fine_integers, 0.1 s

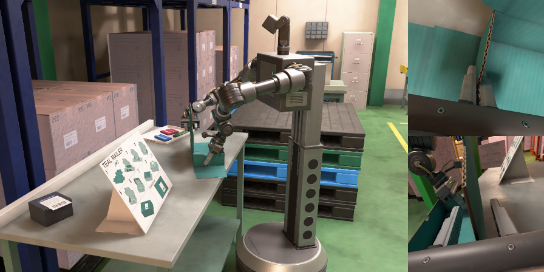R 533 -124 992, 14 99 -4, 99 -14 4, 44. L 504 120 875, 48 -6 -87, -14 -99 0, 3. Base. Camera 915 1908 1589, -21 -93 -30, -97 22 -1
53271,-12364,99206,-13278,-12019,-13161,4429,50410,12010,87534,30034,-2070,7782,256,0,0,0

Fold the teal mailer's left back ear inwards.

53128,-14919,97860,-14555,-12637,-11996,4429,50392,11928,87164,29990,-2041,8055,48,18,0,-1
